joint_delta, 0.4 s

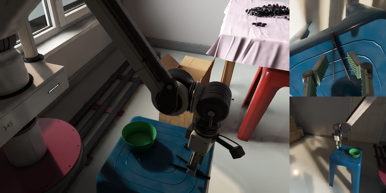R joints 1 53 141 1 93 -167, 731 -15 511, -5 1 -100, -25 -97 0, 41. Torso joints 37. Base. Camera 741 -491 1097, -28 76 -59, 94 34 0

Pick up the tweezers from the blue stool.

R499508505500500501499 B500500500
